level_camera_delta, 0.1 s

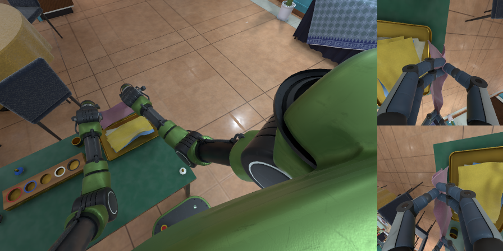R -315 750 590, -20 93 32, 49 38 -78, 0, tips 0 -10 143, 12 1 145, -12 0 145. L -477 749 488, -20 92 32, -49 -38 78, 0, tips 0 14 142, 12 0 141, -12 4 144. Base. Head -32 60. Camera 902, 0 87 50, 100 0 0

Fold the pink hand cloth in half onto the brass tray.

R508511486503500502500t500519489i500484491m500485492 L509511487503500502500t500484493i500506497m500514492 B500500500 E501500
